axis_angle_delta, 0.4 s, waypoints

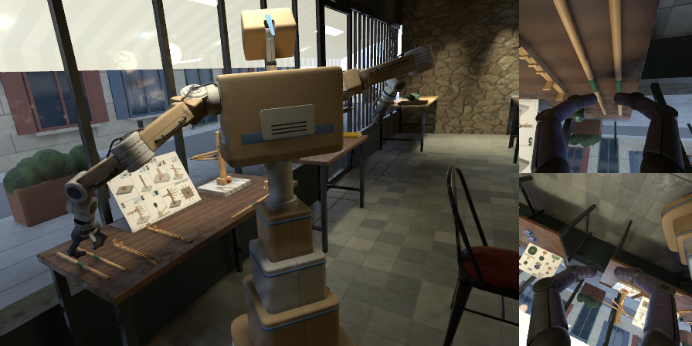R 242 -586 338, 53 16 -84, -72 60 -34, 23, tips 0 -20 130, 0 19 130. L 36 719 59, 43 19 -88, -54 84 -8, 22, tips 0 20 130, 0 -19 130. Base. Camera -1088 383 582, 93 -26 -28, -29 -95 -8

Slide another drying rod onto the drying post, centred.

right position: 0.0 0.0 0.0; rotation: 0.08 0.92 -0.39 0.1; gripper: 2.3; thumb: 0.0 -0.1 0.0; index: 0.0 0.0 0.0
left position: -1.1 2.3 -2.1; rotation: 0.12 -0.05 0.99 7.0; gripper: 2.2; thumb: 0.0 0.0 -0.1; index: 0.0 0.0 0.0
base: 0.0 0.0 0.0
